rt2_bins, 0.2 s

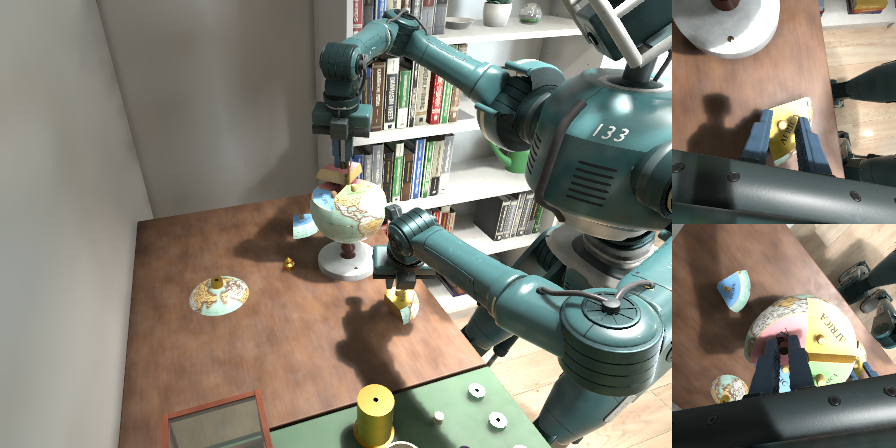R 418 -276 237, -7 -16 -98, -87 49 -1, 11. L 373 -76 58, -17 -45 -88, -94 34 1, 26. Base. Camera 704 518 616, -27 -80 -53, -95 32 -1

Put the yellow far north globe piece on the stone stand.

0 128 129 124 128 128 128 255 128 128 122 128 128 128 195 128 128 128
